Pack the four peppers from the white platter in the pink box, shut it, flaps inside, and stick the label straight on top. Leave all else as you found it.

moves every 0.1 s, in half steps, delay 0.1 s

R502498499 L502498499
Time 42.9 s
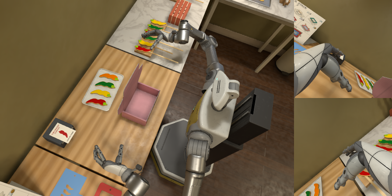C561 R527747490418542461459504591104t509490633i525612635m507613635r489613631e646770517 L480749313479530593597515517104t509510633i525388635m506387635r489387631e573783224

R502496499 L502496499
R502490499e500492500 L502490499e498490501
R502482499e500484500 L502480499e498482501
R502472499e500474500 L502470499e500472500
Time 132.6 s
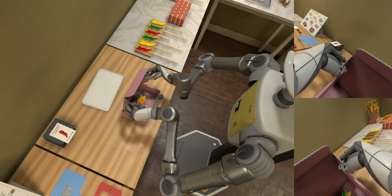C561 R526745416416553492488496599008t517542635i527569639m507563637r489553631e628750452 L504744369452553570584504555008t517459634i527432638m506438636r488445631e560754269

R532534465505496513500e541534481 L545534499507504513500t500496499
R533542469506494515500e551536481 L544544495507506513500
R530548474506494515500e559540474 L540548494507506513500
R527550478505492513500 L533550493505508513500
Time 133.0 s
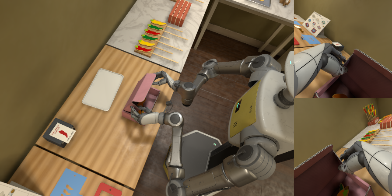C561 R533751412410544495489490599011t517540635i528571639m507564637r489554631e638758447 L512750366447545572583510555010t517460634i527431639m506437636r488445631e568759263

R525548483505490511500 L527550493505508513500
R520542491504490509500 L518544491504510509500
R518536497504490507500e545506507 L512536489502510508500
R514522505503492503500e540506502 L502524485
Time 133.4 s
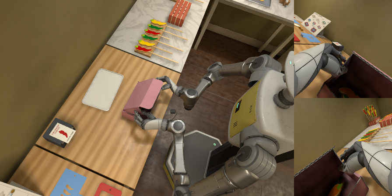C561 R537759411407537493487485598010t517539635i527569638m507562636r489554631e648760447 L516758363446538575584515553008t517460634i527432638m506438636r488445631e574760256

R511510510t502508498m499497499r500501500e533504502 L498512486501504502500
R504502507500496500500e517500502 L497504490
Ri498490497m500498499 L498504492
hold
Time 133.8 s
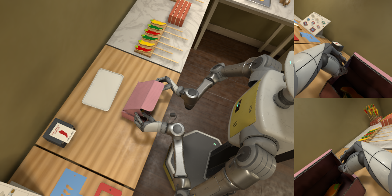C561 R538760412407537492485485598007t516538635i526564637m507558635r489555631e652761446 L516759362446537576584515552009t516463635i526436638m506441635r488445631e575760254

hold
Lt501495499i499505499
Lt500499500i500499500
Lt500501500m500499500r500499500
Li500499500
Lt500499499i500499500m500498500r500498500
Lt500499499i500498500m500498500r500498500
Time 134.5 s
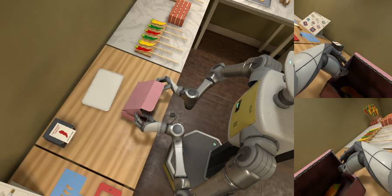C561 R538760412407537492486485598007t516538635i526564637m507558635r489555631e652761446 L515759362447537576584515552014t515468636i526435638m506440635r488445631e575760253

Lt500502499i499495499m500495500r500494500
Lt499504499i499492499m500491501r500488500
Li499495499r500490500
Lt500502499i499499499r500492501
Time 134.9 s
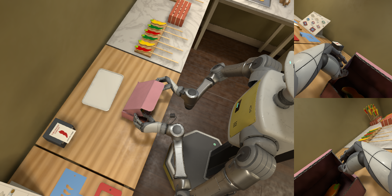C561 R538760412407537492486485598006t516539635i526564637m507558635r489555631e652761447 L515760361447538576584515552024t515471635i526429637m506433635r488436631e575759253

Lt500500499r500496501
Lt500499499i500502499
L511494495t500502499i500498499m500496499r500495500
L530484488t499506500i500494500m500493500r500493500e505498488
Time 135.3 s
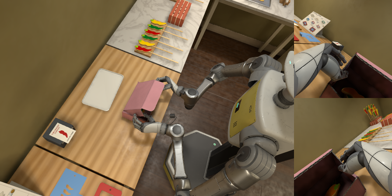C561 R538760412407537492486485598006t517539635i526564637m507559635r489555631e652761447 L515760361447537576584516551026t515472634i525430636m506430636r488430632e575759252

L541476481496502501500t498511500i500490500m500490500r500490500e505496480
L540472479491506504500i500492500m500492500r500492500e500490475
Ri499492498m499498499r500501500 L520464472476510512500t499503501e478472464
L489444464459518519500t500498501e446438450
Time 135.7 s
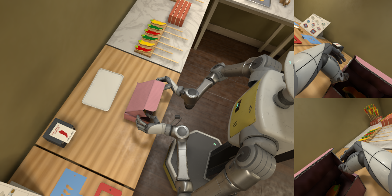C561 R538760412407537492485485598003t517541635i526563637m507558635r489555631e652761447 L523755358448540576585519548046t513482633i525420635m506420635r488419632e575757247

R502500499 L469420467447522526500e417410451
L467398486442524530500e401398470
L480394520445526529500e401410507
L502406562453526527500e404434552
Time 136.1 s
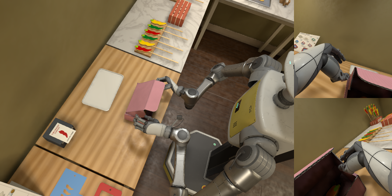C561 R538760412407537492485485598002t517542635i527563637m506557634r489556631e652761447 L517739352450557565585549522044t514480634i525419635m506419635r488419632e556738241

L526434590462526522500e417462586
L546464606469526516500e436484603
L564486601471526509500e453492605
L575496590468526504500e461490603
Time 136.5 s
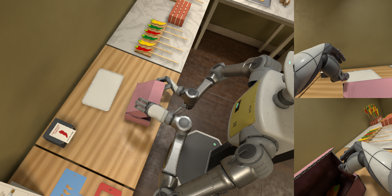C561 R538760412407537492485485598002t517542635i527563637m506557634r489556631e652761447 L523728370453567558578562492044t514480634i525419635m506419635r488418632e542733261

L567508565469522502500e469486580
L540522535475518498500
L518532512484510496500
L504536501493504498500
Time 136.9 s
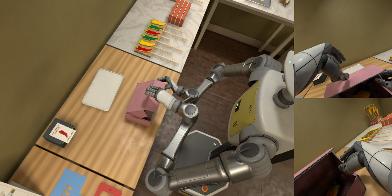C561 R539760412407537492485485598002t517542635i527563637m506557634r489556631e652761447 L534732382460577549575559469044t514480634i525419635m506419635r488418632e538732272

L502530499498502499500
L501516498
Lt500502500
hold
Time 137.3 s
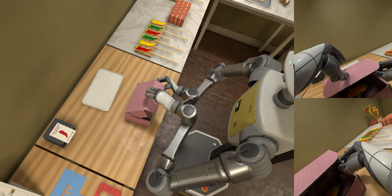C561 R539760412407537492485485598002t517542635i527563637m506557634r489556631e652761447 L534736382461579548575557467042t514477634i525419635m506419635r488418632e540733270

hold
Rt500503499i499496499 Lt499504500
Rt500501500i500501500m500500501
Rt500499500m500501500r500501500
Ri500501500 Lt499505500
Rt500499500i500501500m500502500r500502500
Rt500499500i500501500m500502500r500502500
R502498499t499495499i499505499m500505500r500506500 L502500499
Rt499491499i499507498m500509500r500510500
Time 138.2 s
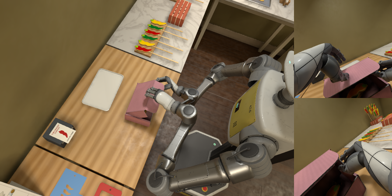C561 R539760412408537491485485598008t517539635i527566637m506560635r489559631e652761447 L534736382461579548575557467044t514480634i525419635m506419635r488418632e540733270

Ri499506498m500510500r500511500
Rt499496500i499502499m500506501r500508501
hold
hold
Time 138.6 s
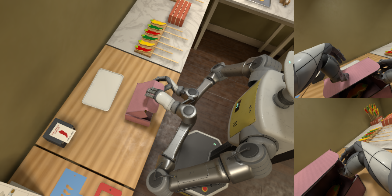C561 R539760412408537491485485598023t515531634i525571635m506570635r489570631e652761447 L534737382461579548575557467045t514480634i525419635m506419635r488418632e540733270

R514494496t499497500i500503500m501504500r500504500 L510500497500494500500
R532484490t499493500i500506500m501507500r500507500 L527502493500480500500
R551474489502494501500t498490500i500509500m500510500r500510500 L533502493501478502500e517534551
R560470493506482500500t498489500i500510500m500511500r500511500 L524502496501486502500
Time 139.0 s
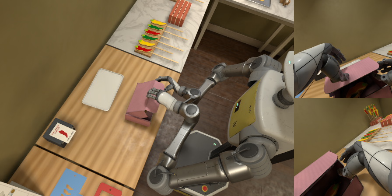C561 R544757411408537490483484597035t514525634i525576636m507576635r489577632e656761448 L538737381457578545578557475045t513481634i525419635m506419635r488418632e542738277

R546470517510466499500t498489500i500511500m500511500r500511500e556436589 L510502497t500502501
R517468551513454501500t498489500i500511500m500511500r500511500e566400619 L504504499
R482462581510446499500t498489500i500511500m500511500r500511500e565386615 L502504499
R450452594509444494500t498489500i500511500m500511500r500511500e547400587 L504504499t500502500
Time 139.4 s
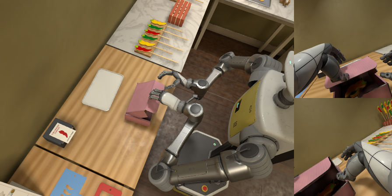C561 R548751418414539467456477587062t512512634i525590636m507590636r489591632e669745467 L539738381456578544578558477046t513481634i525419635m506419635r488418632e543739278

R422440582506446492500t498489500i500511500m500511500r500511500e501414566 Lt500501500
R400432559504450493500t498489499i500511500m500511500r500511500e442408565
R382442524504456493500t498489499i500511500m500511500r500511500e394408554
R372466492506460492500t498489499i500511500m500511500r500510499e368424534 Lt500501500
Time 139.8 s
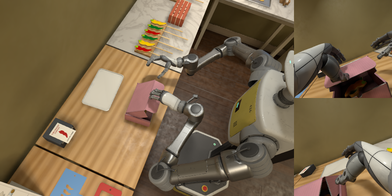C561 R530741429434545440427478565090t510498634i525605636m507604636r489605632e660726480 L539738381455578543578558477045t513480634i525419635m506419635r488418632e543739278

R373494463508466492500t499492499i499506500m500508500r500508499e355448507
R380520444509470494500i500504499e356468486
R388536434511474493500r500502500e360474470
R393546429514476490500i500501500e363476459 L501500498
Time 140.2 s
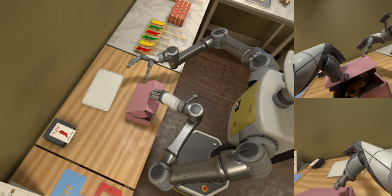C561 R506744419451551430413479545104t509490633i525612635m507612636r489613631e633719479 L539738381455578543578558477045t513481634i525419635m506419635r488418632e543739278

R396552426515476488500e358468448 Lt500499500
R400560425517476485500
R406564425518476481500 L501502498
R414570423521474476500 L501506498
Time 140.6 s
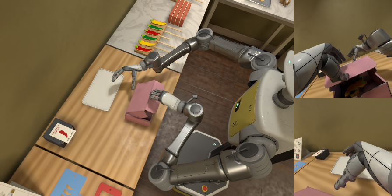C561 R487757404470563428405485526104t509490633i525612635m507612636r489613631e605712467 L539738380455578543578558477044t514480634i525419635m506419635r488418632e543739278

R441566433521472476500 L501512498
R483558449519474477500 L501514498t500501500
R517546469513482480500 L502514499
R530532482 L502512501
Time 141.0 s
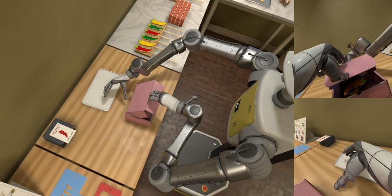C561 R482771393494573432400499508104t509490633i525612635m507612636r489613631e587701453 L539741380456578544578557477043t514478634i525419635m506419635r488418632e544741277

R529520491 L501508502t500503500
R515508496 L500504500
L500502500
Lt500503500
